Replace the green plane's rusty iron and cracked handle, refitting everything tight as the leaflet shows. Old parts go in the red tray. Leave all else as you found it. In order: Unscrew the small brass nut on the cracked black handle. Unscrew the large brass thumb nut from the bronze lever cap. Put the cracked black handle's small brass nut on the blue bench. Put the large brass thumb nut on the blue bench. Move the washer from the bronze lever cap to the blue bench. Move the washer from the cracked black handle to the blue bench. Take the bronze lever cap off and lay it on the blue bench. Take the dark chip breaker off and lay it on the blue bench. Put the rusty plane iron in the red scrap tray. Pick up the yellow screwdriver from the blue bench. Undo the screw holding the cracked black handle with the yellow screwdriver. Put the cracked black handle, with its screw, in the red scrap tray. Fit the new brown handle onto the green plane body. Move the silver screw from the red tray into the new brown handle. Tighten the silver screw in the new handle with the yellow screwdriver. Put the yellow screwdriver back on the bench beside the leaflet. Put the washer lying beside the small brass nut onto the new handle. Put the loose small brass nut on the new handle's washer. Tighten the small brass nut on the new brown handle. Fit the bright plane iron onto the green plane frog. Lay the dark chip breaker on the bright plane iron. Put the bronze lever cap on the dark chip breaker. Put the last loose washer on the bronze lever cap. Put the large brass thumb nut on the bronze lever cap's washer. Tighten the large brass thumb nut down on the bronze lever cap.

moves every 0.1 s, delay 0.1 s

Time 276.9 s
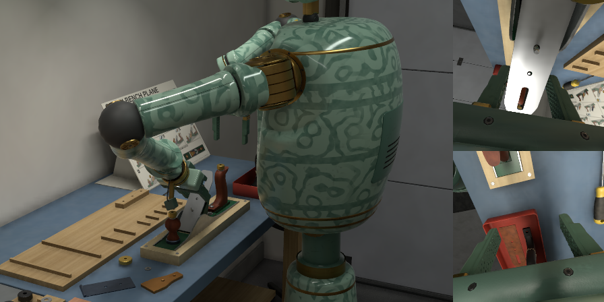C517 R504641718500600500411500545080e559564767 L482662660535570563412501547050e460585559

L504509503e496512519
hold
hold
L502506500499501507500
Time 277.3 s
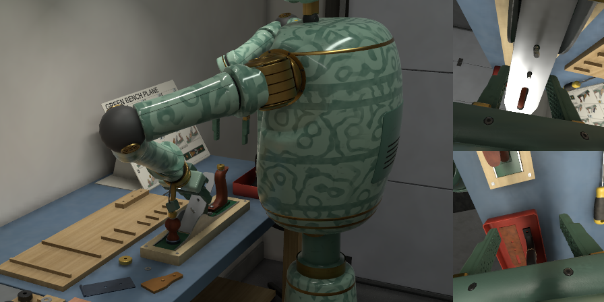C517 R504641718500600500411500545080e559564767 L483663661535570563412501547050e459587561

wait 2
L502505500
L502505499
hold
L502505499500502508510
L502505499500502508509
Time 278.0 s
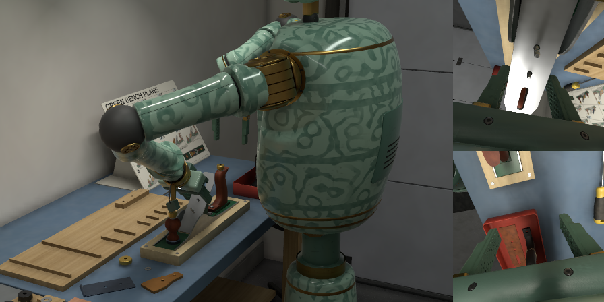C517 R504641719500600500411500545080e559564767 L483663661535570563412502547050e459587561

hold
hold
L502504500
L500498496
L497491490500502509500
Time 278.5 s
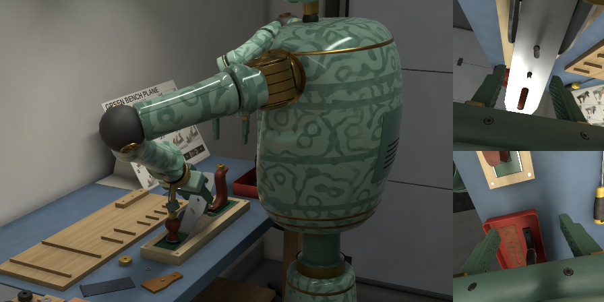C517 R504641719500600500411500545080e559564767 L483663661535570563412502547059e459587561

L491485480498504512500e499487498
L485483470495507515500e500479493
L478483459491511519500e502475489
L474485449488514521500e505476486
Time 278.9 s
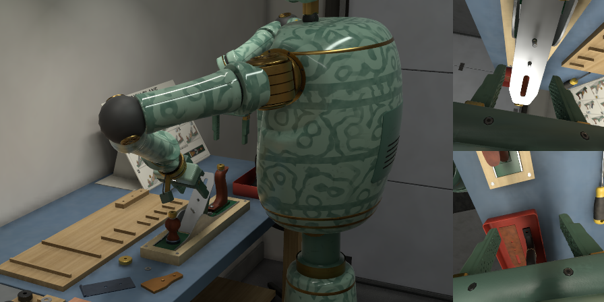C517 R504641718500600500411500545080e559564767 L479656654532573560413498549059e461579553

L472491444487515520500e506482488
L471500443486515518500e503487495
L471511443486515516500
L471520443486514513500
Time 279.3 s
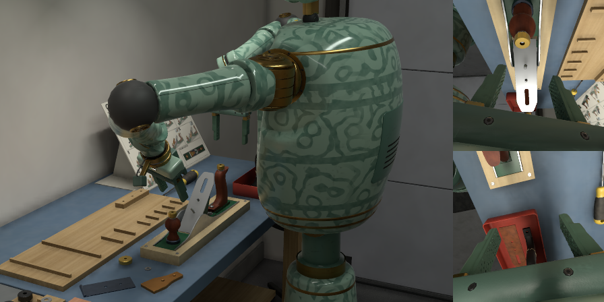C517 R504641718500600500411500545080e559564767 L467651634521588543426486566059e469571540

L471526442486513512500e494508508
L471528442486512511500
L472529442485512510500
L472529442485512509500
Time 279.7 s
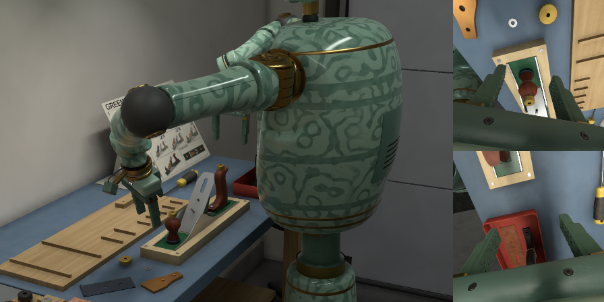C517 R504641718500600500411500545080e559564767 L453659612511596524443487581059e476573532

L473528445486512508500
L476525450487511507500
L483519461490508505500
L489512472493505503500
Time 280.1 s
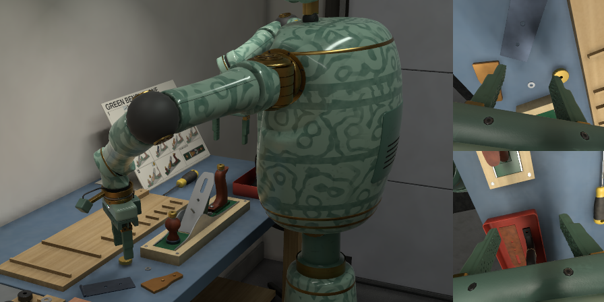C517 R504641718500600500411500545080e559564767 L441669592502600505458496591059e478575530

L496506484496503502500
L500503492
hold
hold
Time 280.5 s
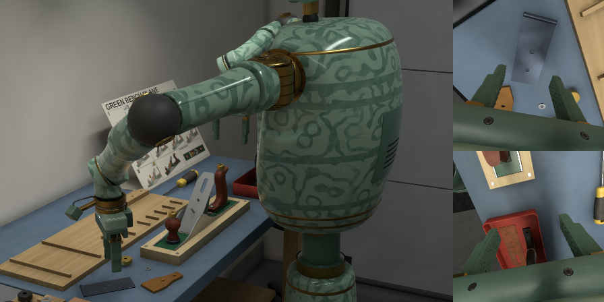C517 R504641718500600500411500545080e559564767 L438672586499600500463500593059e478575530

hold
hold
hold
L503501495
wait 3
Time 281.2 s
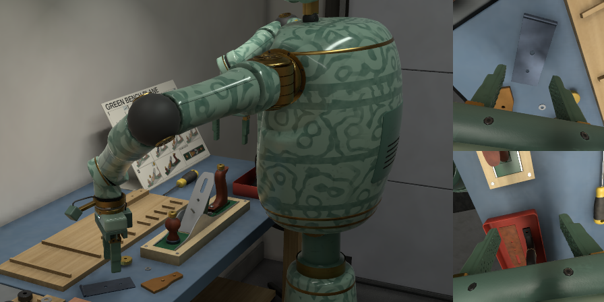C517 R504641718500600500411500545080e559564767 L437672585499600500463500593059e478575530

L503510496
L503519496499499500500
L503527496
L503529496
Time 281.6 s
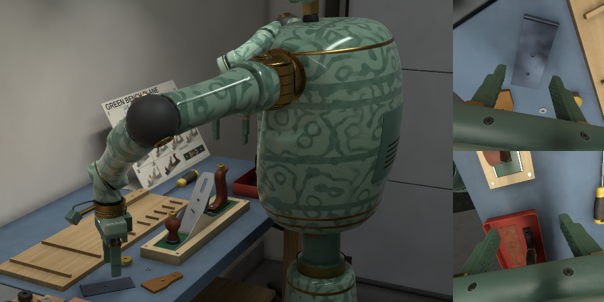C517 R504641718500600500411500545080e559564767 L437676585499600499462500593059e477576531

L503523496
L503515496499500500500
L503507496
hold
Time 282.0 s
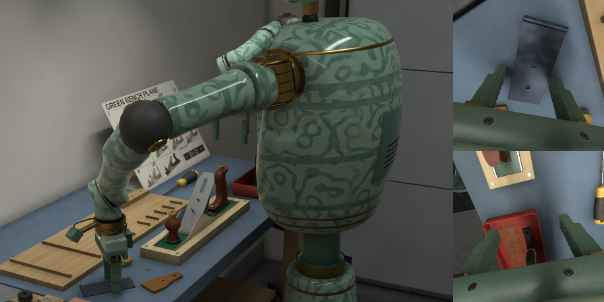C517 R504641718500600500411500545080e559564767 L437685585499600499462500592059e474579535

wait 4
L503501497
hold
hold
hold
L504502496
L504503496
L503503496
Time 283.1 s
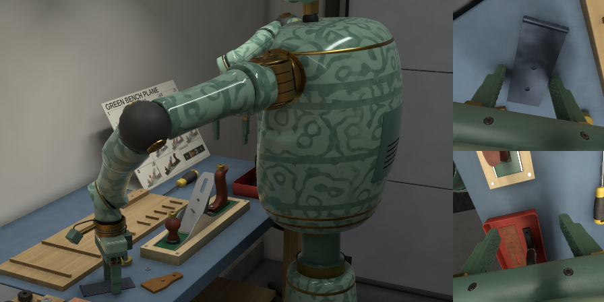C517 R504641718500600500411500545080e559564767 L437686585499600499462500592059e473580535

hold
hold
hold
L503501496500500500497
hold
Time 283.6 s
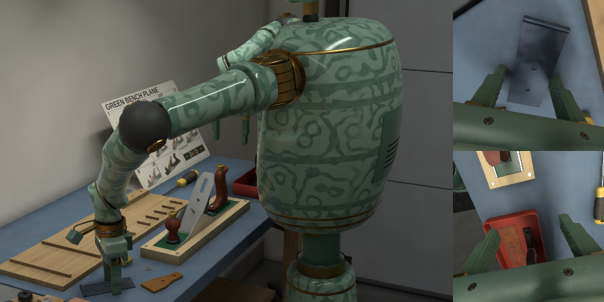C517 R504641718500600500411500545080e559564767 L437686585499600499462501592059e473580536

hold
hold
L504502496499501500495
hold
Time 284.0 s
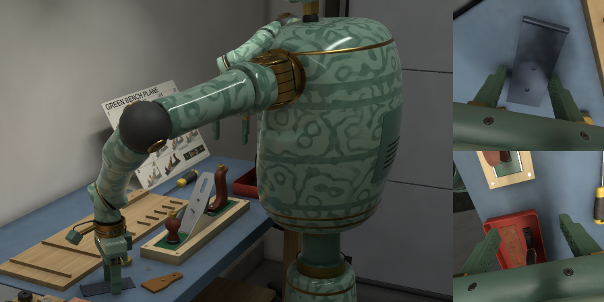C517 R504641718500600500411500545080e559564767 L437686585499600500461500592051e473580535

L503502496499500500460
L503502496499500500460
L503501497499500500490
L503501497499500500490
L503501497499500500490
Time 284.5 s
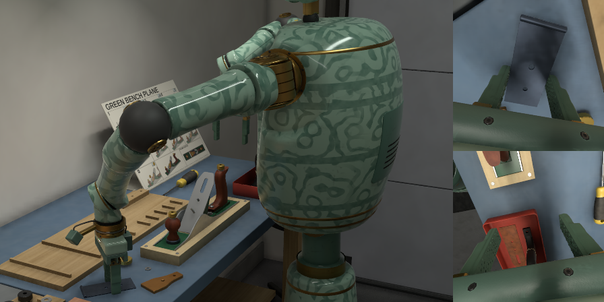C517 R504641718500600500411500545080e559564767 L437686585499600499462500592049e473580535

hold
hold
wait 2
L503493496
L504482497
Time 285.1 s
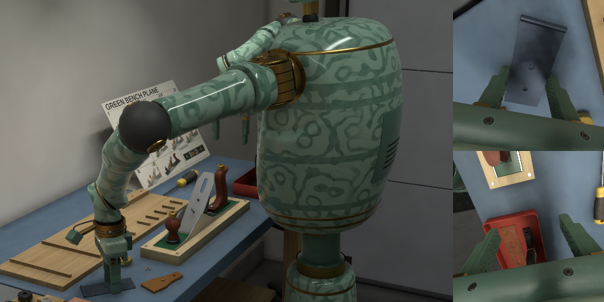C517 R504641718500600500411500545080e559564767 L437686585500600499462501592049e473580535

L507468501499499500500
L511458506499498500500
L519457518500495499500
L528461529500492499500
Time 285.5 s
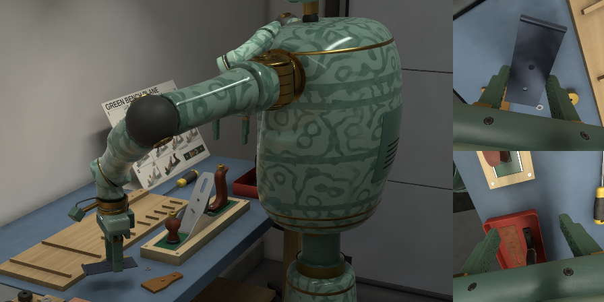C517 R504641718500600500411500545080e559564767 L439671588498600499459500591049e477576531

L535465538499490499500
L538467541499489498500
L540470544501489497500
L540472547504489496500
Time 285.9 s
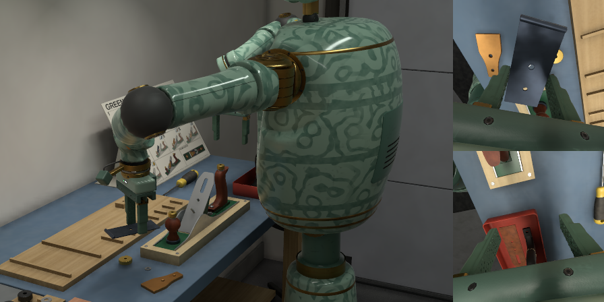C517 R504641718500600500411500545080e559564767 L451656604499600500445500584049e475572533

L540477552508489494500e463489550
L539482556512488491500e467493548
L538485560516488489500e471499547
L536489560518487487500e476508541
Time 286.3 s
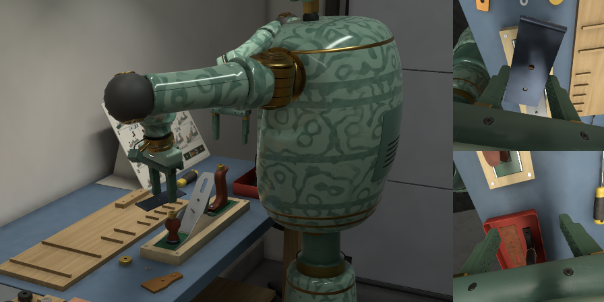C517 R504641718500600500411500545080e559563767 L465647626507599513431495572049e466568544

L533498557521486484500e482519533
L529508550523486482500e488528524
L520523537525487481500e496540514
L512534524524489483500e502546507
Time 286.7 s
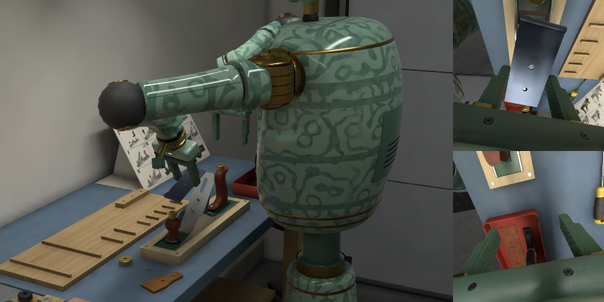C517 R504641719500600500411500545080e559564767 L477647649524587544417494556049e462574552

L506535512516492489500e502541510
L503528504507496497500e497527517
L502518501
L502510500500501504500
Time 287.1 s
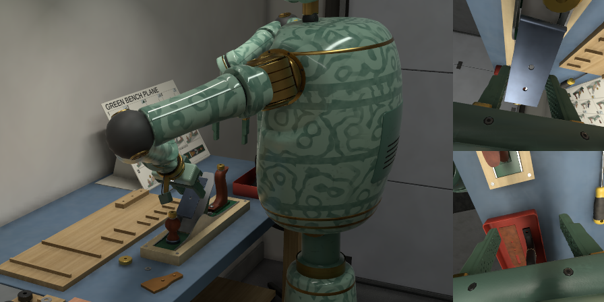C517 R504641718500600500411499545080e559564767 L479658654533571562412500547049e465587549

hold
hold
L500510495
L499515493499501505500
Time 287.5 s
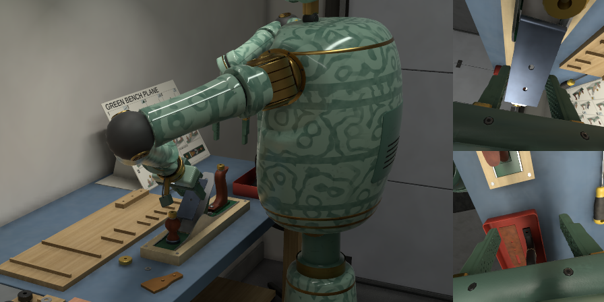C517 R504641718500600500411500545080e559564767 L479658654533571562411501546049e465587550

L499517494
L501515497
L502513500
L504511502
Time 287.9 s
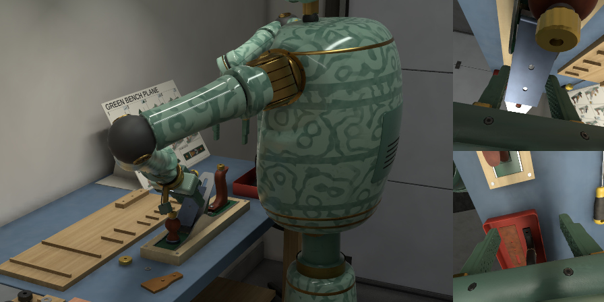C517 R504641718500600500411500545080e559564767 L479663653533571562411501546049e465589550

L503508502
L502507500
hold
hold
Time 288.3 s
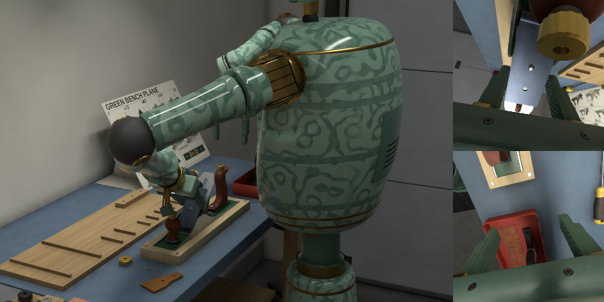C517 R504641719500600500411500545080e559564767 L479664654533571562411501546049e465590551

L503508501
L504512505
L504513506500502507500
L504511504
L502508501
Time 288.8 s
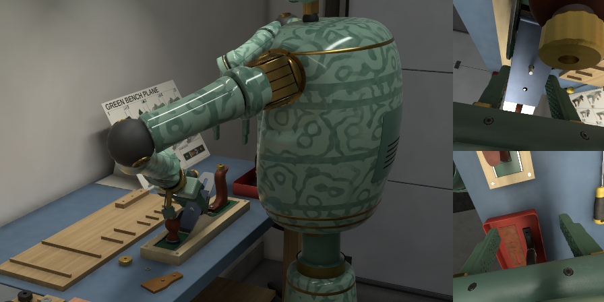C517 R504641719500600500411500545080e559564767 L480667656533571562411502545049e464592553

L501506500
hold
hold
L501505499500503507510
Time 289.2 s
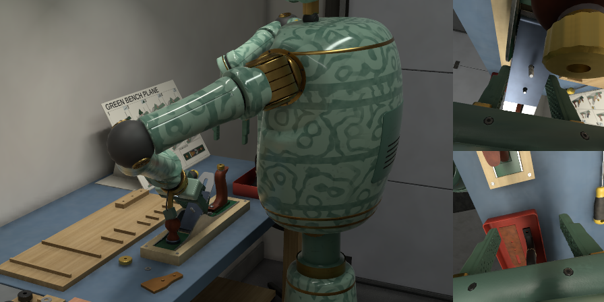C517 R504641718500600500411500545080e559564767 L481667657533571562411502545049e464593554

L500506499500503507509
hold
L501505499
L501501496
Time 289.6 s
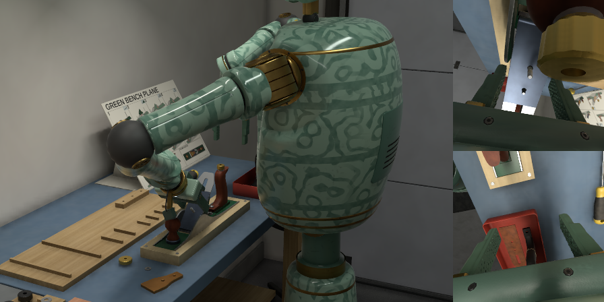C517 R504641718500600500411500545080e559564767 L481668657533571562411502545058e464593555

L499495493
L494487486499503508500
L491481478497505510500
L485477468493508513478
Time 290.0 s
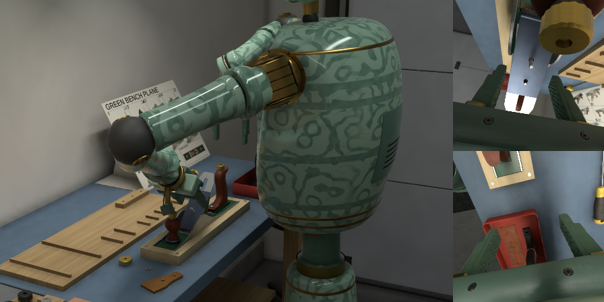C517 R504641719500600500411500545080e559564767 L479663653532572562411500546058e465590551

L481476460490513517500
L480481453487516520500e498476497
L484491449485515518500e498480499
L492505447483511514500
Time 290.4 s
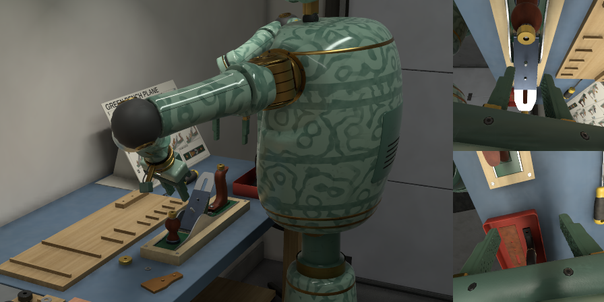C517 R504641718500600500411500545080e559564767 L470652638523585547422488561036e469579541

L501519445482507512500
L506531443481503510500
L509537442481502509500
L510538444481501508500
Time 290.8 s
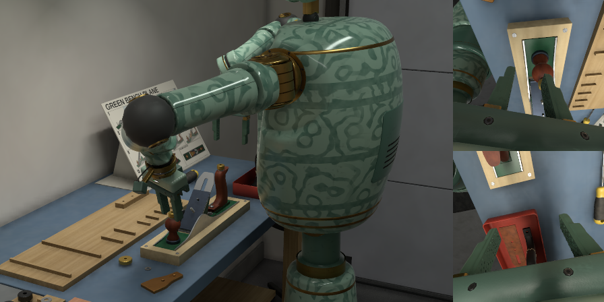C517 R504641718500600500411500545080e559564767 L469659617511596524429491570036e476576532

L509535447482501508500
L508529456485501507500
L507522467489501505500
L506515479493500503500
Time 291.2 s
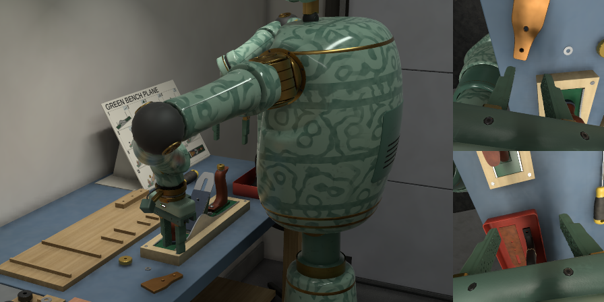C517 R504641718500600500411500545080e559564767 L471671598501600504431498572036e480579529

hold
hold
L503503496
hold
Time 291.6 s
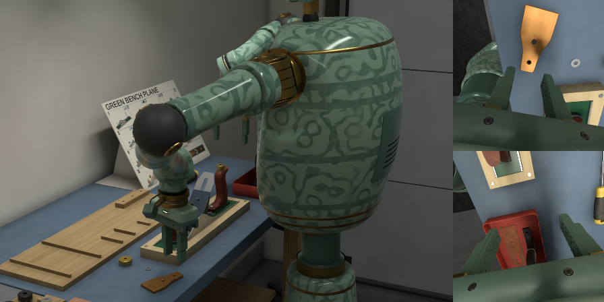C517 R504641718500600500411500545080e559564767 L471673595499600500430499572036e480580528

hold
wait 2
L504505496
hold
hold
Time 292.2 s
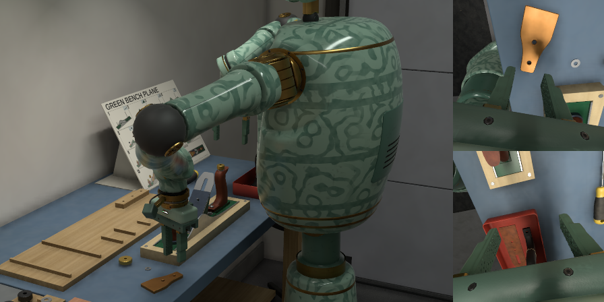C517 R504641718500600500411500545080e559564767 L471673595499600500430499572036e481580528

hold
L503510497
L503518497
L502526497
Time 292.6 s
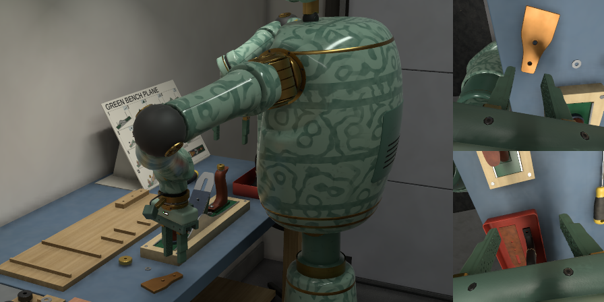C517 R504641718500600500411500545080e559564767 L471674595499600500430499572036e480580528

L502529498
L502526498
L503518498
L504510497
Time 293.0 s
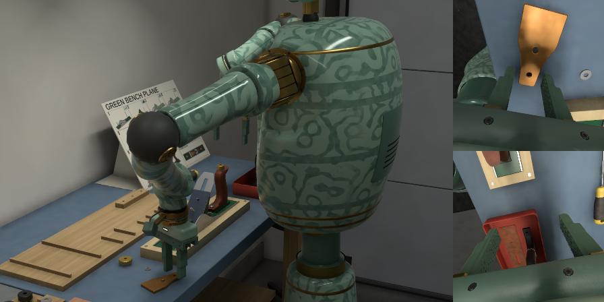C517 R504641718500600500411500545080e559564767 L471684595499600500431500572036e477584533

hold
hold
hold
L503503497499500500464
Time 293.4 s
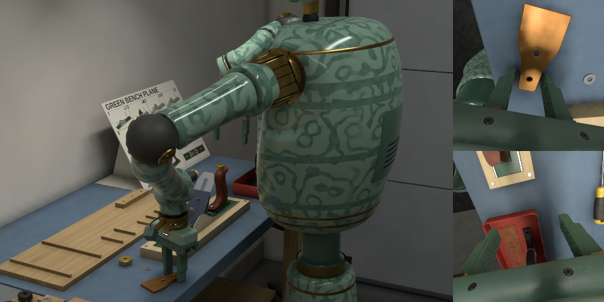C517 R504641718500600500411500545080e559564767 L471686595499600500431499572036e476585533

hold
hold
hold
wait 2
L503495497
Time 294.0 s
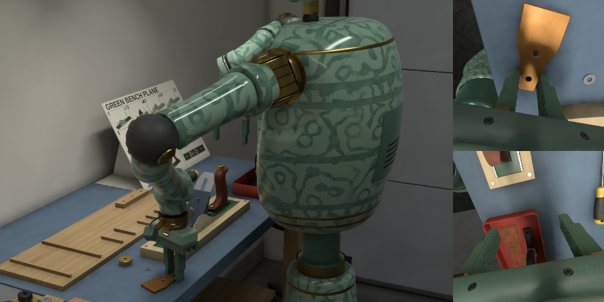C517 R504641718500600500411500545080e559564767 L471686595499600500430500572023e476585533

L503486497
L502473499
L500462504499502500500
L494456512499503500500
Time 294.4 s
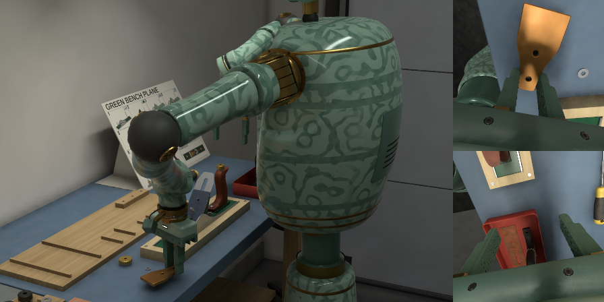C517 R504641718500600500411500545080e559564767 L470679595499600500430500572023e478582531

L488456521499505500500
L485459529500505500500
L484461534501505499500
L491466539503503498500
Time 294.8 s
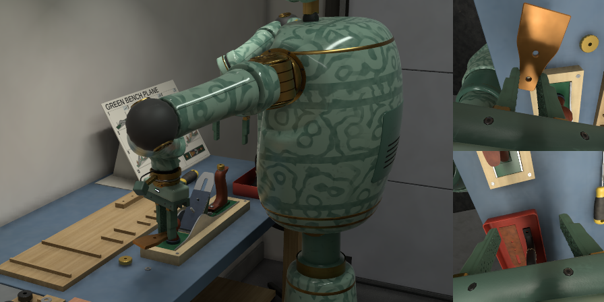C517 R504641718500600500411500545080e559564767 L465661604500600500434500575023e476577532

L501472543506500496500
L514479548511495494500
L523484552515491492500
L529488555517489489500
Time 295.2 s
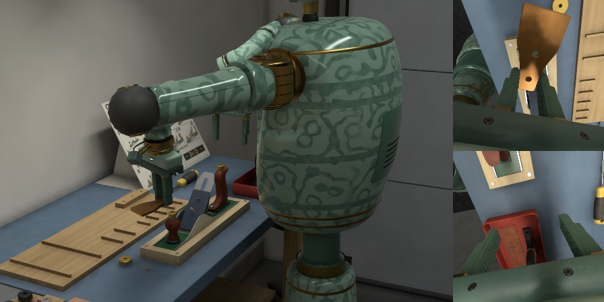C517 R504641719500600500411500545080e559564767 L464648623506599510433497574023e467574542

L531492555518488487500
L528501551520487485500
L524511545522486483500
L519521534522487482500
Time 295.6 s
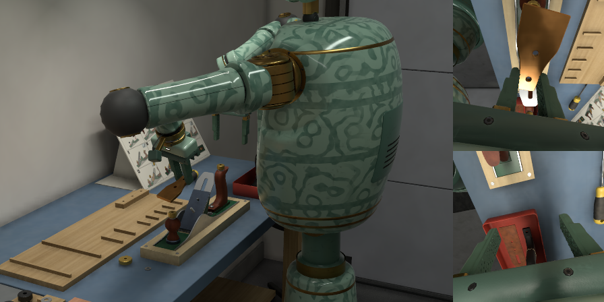C517 R504641719500600500411500545080e559564767 L476644645520591536421493560023e463578550

L513527523519490485500
L507527512512493492500
L505523505
L503515501501499502500
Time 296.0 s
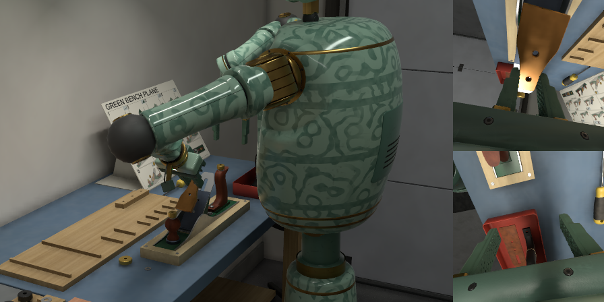C517 R504641718500600500411500545080e559564767 L481652657532572561412499547023e465590550

hold
L501505498
hold
hold
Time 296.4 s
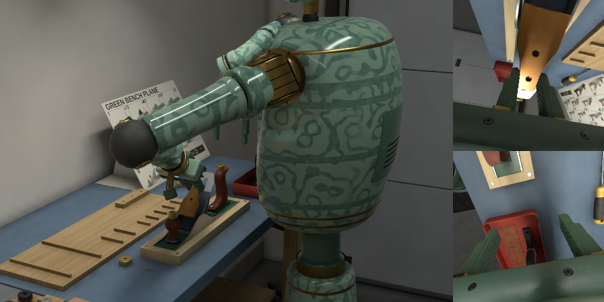C517 R504641718500600500411500545080e559564767 L481655658532571563411500546023e466592550

hold
hold
L501503499
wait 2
L502504499
hold
L501506497
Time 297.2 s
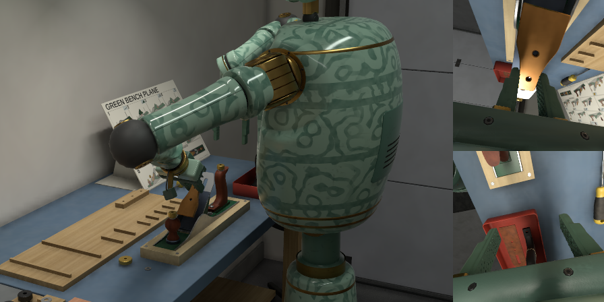C517 R504641718500600500411500545080e559564767 L481655658532571563411500546023e466592550

L500511494
L499514493
L500515495
L502513499
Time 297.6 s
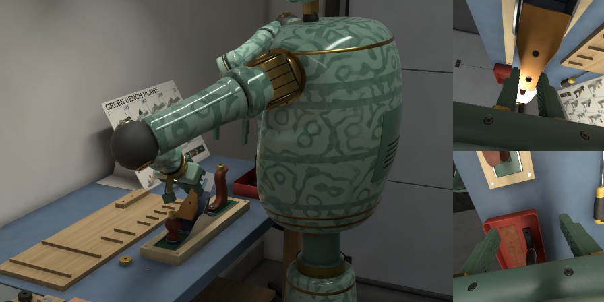C517 R504641718500600500411500545080e559564767 L481657656532571563411500546023e467592549

L503511502499501504500
L504509502
hold
hold
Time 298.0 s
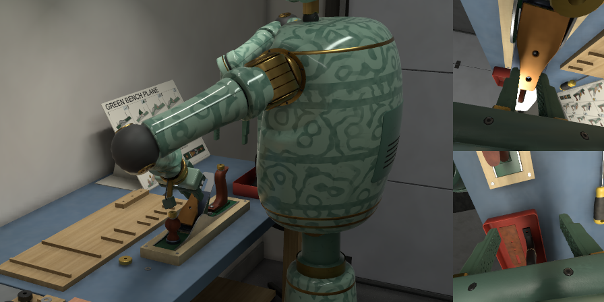C517 R504641719500600500411500545080e559564767 L481661657532571563411500546023e466594550

hold
L503507502
L504510505
L504511505499501505500
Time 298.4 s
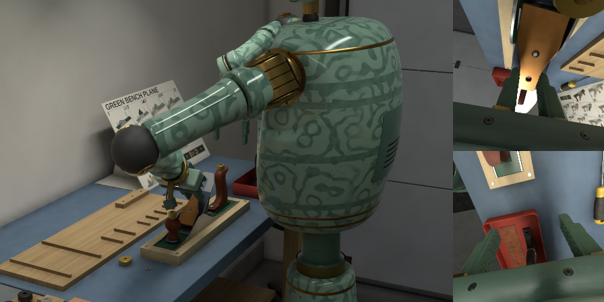C517 R504641718500600500411500545080e559564767 L482662658532571562411500546023e466595551

L503509503
L503507501
hold
hold
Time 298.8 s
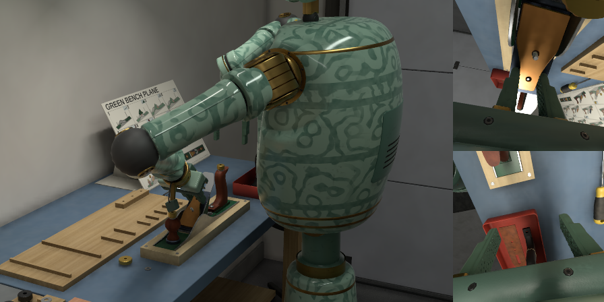C517 R504641718500600500411500545080e559564767 L482663660532571562411500545023e466597553

L502505499500502505500
hold
hold
L502503499500501504500e495508516
hold
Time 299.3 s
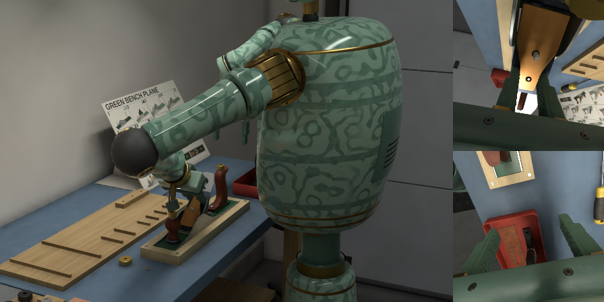C517 R504641718500600500411500545080e559564767 L482663659532571562411500545023e466597553

hold
hold
L502503499499501504500e495507516
hold
